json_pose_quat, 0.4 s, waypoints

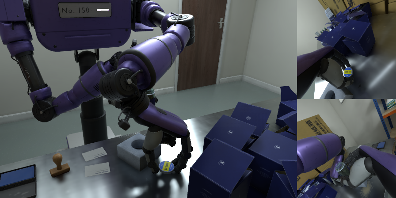R 692 84 962, 86 39 -31, 41 -91 1, 51, tips 25 43 218, 41 120 219, 11 120 219, -18 74 98, -39 73 89. L 863 87 787, 0 0 -100, -21 -98 0, 48, tips 26 -42 218, 42 -117 220, 10 -117 220, -18 -75 98, -39 -73 90. Camera 1380 -228 1305, -83 39 -41, 43 90 0
{"right": {"position": [0.692, 0.084, 0.962], "rotation": [0.122, -0.792, -0.174, -0.573], "gripper": 0.051, "thumb": [0.025, 0.043, 0.218], "index": [0.041, 0.120, 0.219], "middle": [0.011, 0.120, 0.219], "ring": [-0.018, 0.074, 0.098], "little": [-0.039, 0.073, 0.089]}, "left": {"position": [0.863, 0.087, 0.787], "rotation": [0.002, 0.994, -0.105, -0.001], "gripper": 0.048, "thumb": [0.026, -0.042, 0.218], "index": [0.042, -0.117, 0.220], "middle": [0.010, -0.117, 0.220], "ring": [-0.018, -0.075, 0.098], "little": [-0.039, -0.073, 0.090]}}

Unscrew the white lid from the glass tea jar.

{"right": {"position": [0.691, 0.084, 0.962], "rotation": [0.122, -0.791, -0.174, -0.574], "gripper": 0.036, "thumb": [0.026, 0.070, 0.212], "index": [0.040, 0.107, 0.217], "middle": [0.011, 0.108, 0.216], "little": [-0.038, 0.073, 0.089]}, "left": {"position": [0.861, 0.088, 0.844], "rotation": [0.000, 0.991, -0.137, 0.000], "gripper": 0.066, "thumb": [0.026, -0.035, 0.218], "index": [0.041, -0.127, 0.220], "middle": [0.010, -0.128, 0.220], "ring": [-0.018, -0.072, 0.105], "little": [-0.038, -0.070, 0.097]}}
